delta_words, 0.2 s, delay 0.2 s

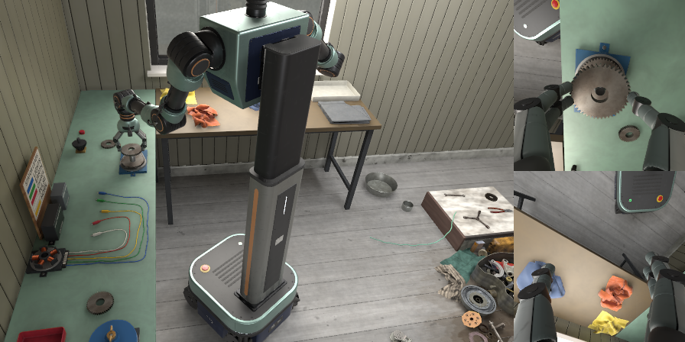R 73 853 1717, 0 100 0, -70 0 -72, 126, tips 0 -75 146, 12 74 147, -12 74 147. L -466 1020 1425, 0 100 0, -96 0 -28, 78, tips 0 50 145, 12 -46 147, -12 -45 147. Base. Camera 1123, 5 61 79, 100 -8 0

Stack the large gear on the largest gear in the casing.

R right 0 tipaway 0 L left 1 down 9 away 2 close 14t500485500i500513499m500513499 B500500500
